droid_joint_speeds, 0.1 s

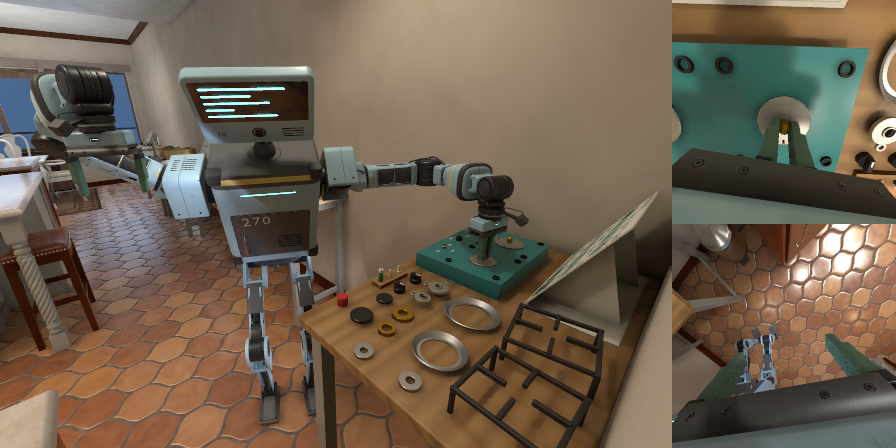R joints 8 123 57 107 -49 107 -134, 375 -324 1196, 0 0 -100, 0 -100 0, 110. L joints 62 92 -32 89 92 -91 -166, 398 625 923, 0 0 -100, 27 -96 0, 14. Torso joints 382. Base. Camera 1112 23 1343, -92 19 -35, 21 98 -2

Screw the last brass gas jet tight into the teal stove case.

[0.00, 0.00, 0.00, 0.00, 0.00, 0.00, 0.00, 0.00, -0.01, 0.03, -0.02, 0.02, 0.02, 0.04, -0.05, 0.76, 0.000, 0.000, 0.000, 0.00]
